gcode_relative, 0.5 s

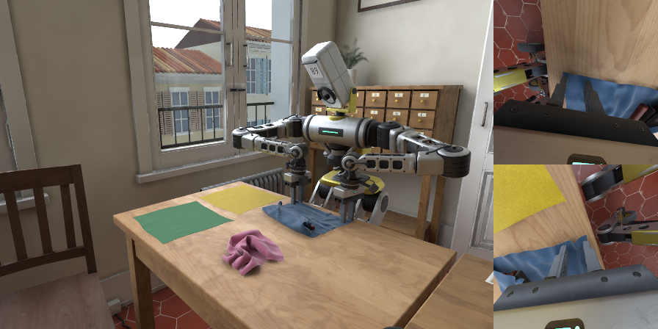R 282 -38 753, 0 0 -100, -98 19 0, 28. L 303 200 754, 0 -1 -100, 98 -19 0, 31. Base. Camera 1269 690 1210, -67 -70 -24, -72 69 -1

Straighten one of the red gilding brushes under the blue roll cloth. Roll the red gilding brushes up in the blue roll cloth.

T1 G91 G1 X5.0 Y-1.4 Z0.0 A0.2 B0.0 C0.1 S16.7
T2 G91 G1 X4.8 Y-1.0 Z-2.2 A0.1 B0.4 C0.0 S16.3
